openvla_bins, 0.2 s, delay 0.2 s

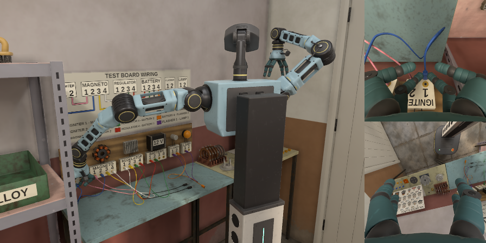R 540 -272 1507, 1 98 22, -93 9 -37, 112, tips 19 -66 131, 19 66 131, -19 66 131, -19 -66 131. L -496 310 1257, -21 86 47, -78 14 -61, 29, tips 19 23 109, 19 -23 109, -19 -11 133, -19 11 133. Base. Camera 692, -1 -98 -22

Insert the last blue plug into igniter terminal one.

128 128 128 128 128 128 255 128 128 128 128 128 128 128 128 128 128 128 128 125 128 132 128 128 128 68 128 128 128 128 128 128 128 128 128 128 128 128 128 128 128
